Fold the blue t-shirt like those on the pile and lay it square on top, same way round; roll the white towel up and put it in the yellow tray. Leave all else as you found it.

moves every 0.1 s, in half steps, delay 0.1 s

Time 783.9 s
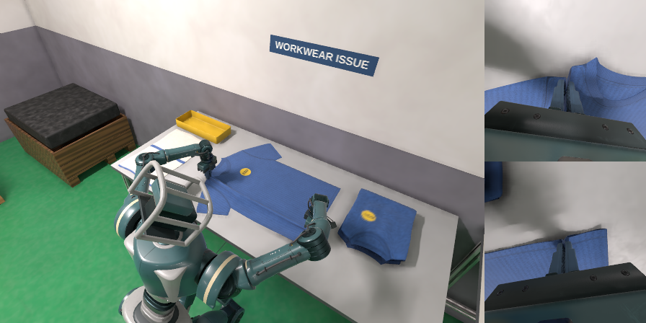C541 R580775440500600500442500419003e556695374 L452775531500600500558500582007e383721500

R501448501503500497500 L499448501504500498500
R500444500506500497500e497482477 L500442500506500497500
R501444499506500497500 L500444500506500497500
R503444497503500497500 L499444501506500497500
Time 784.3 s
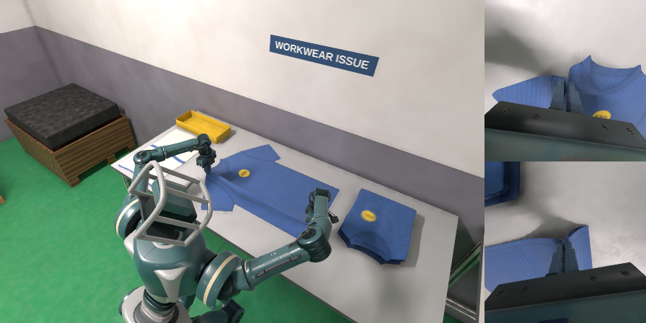C541 R580763440502600503442504419003e554690370 L452763531502600503558496582007e382716499

R500442500504500496500 L499444501
R500444500504500496500 L499444499503500497500
R501444499506500497500 L500442497504500496500
R498444496507500496500 L497444497508500494500
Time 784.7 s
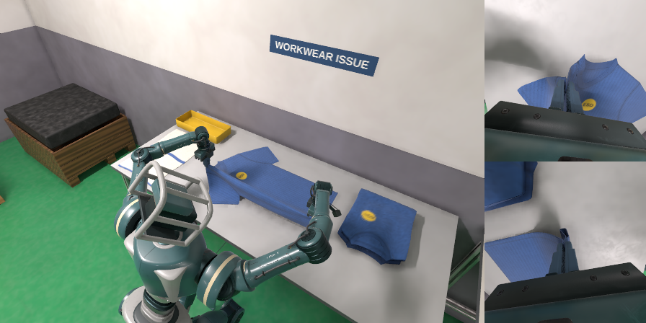C541 R580752440505600506442508419003e553687367 L452752531504600506557493581007e382713499

R496444493510500493500 L494446494511500494500
R494444492511500491500 L494446492511500494500
R496444490511500491500 L494444492511500491500
R496446493511500491500 L494444492511500491500
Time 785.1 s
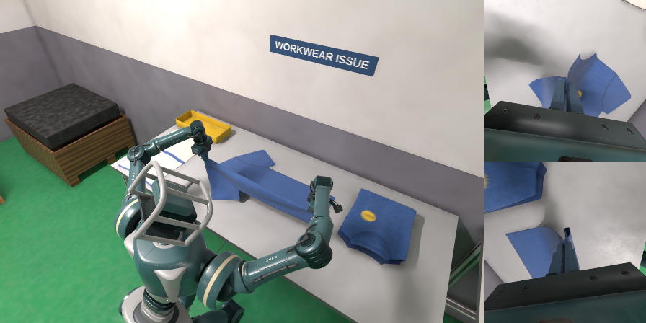C541 R579740438510599514443517420003e551682361 L451740529509599514557483580007e379709497

R494446492511500491500e495492468 L494446492511500491500
R494444492510500493500 L494446492510500493500
R494444492511500494500 L494444492511500494500
R494444492513500493500 L494444492513500493500e487476490
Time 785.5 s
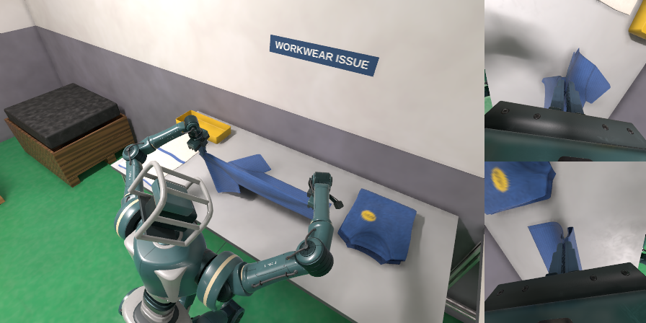C541 R578727437515596522444527421003e549679354 L450727528516596522556473579007e375705496

R496448493511500491500 L494448492511500491500
R497468494 L496468496
R499490499501500499500
hold
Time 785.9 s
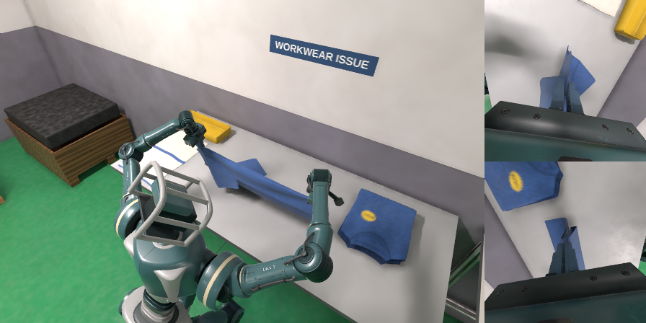C541 R577719435520594527445534423003e547677349 L449719526520594528554466577007e373702494

hold
hold
hold
hold
